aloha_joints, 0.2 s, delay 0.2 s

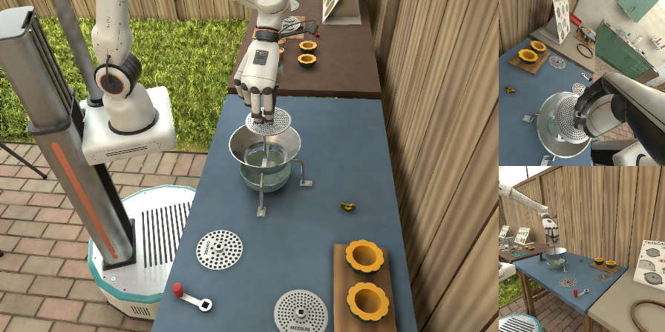R joints 20 8 106 -65 94 87, 458 -285 260, 1 0 -100, -55 -84 -1, 14, tips 21 46 176, 33 82 178, 9 81 178, -14 60 80, -31 59 72. Torso joints 497. Base. Camera 242 -1134 923, 13 70 -70, 97 -23 -6
[0.345, 0.137, 1.851, -1.126, 1.635, 1.523, 0.10, 0.021, 0.046, 0.176, 0.033, 0.082, 0.178, 0.009, 0.081, 0.178, -0.014, 0.060, 0.080, -0.031, 0.059, 0.072, 0.497, 0.000, 0.000, 0.000]

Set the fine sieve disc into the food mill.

[0.365, 0.139, 1.860, -1.129, 1.655, 1.537, 0.00, 0.023, 0.065, 0.170, 0.031, 0.073, 0.175, 0.008, 0.071, 0.173, -0.014, 0.061, 0.079, -0.031, 0.059, 0.073, 0.497, 0.000, 0.000, 0.000]
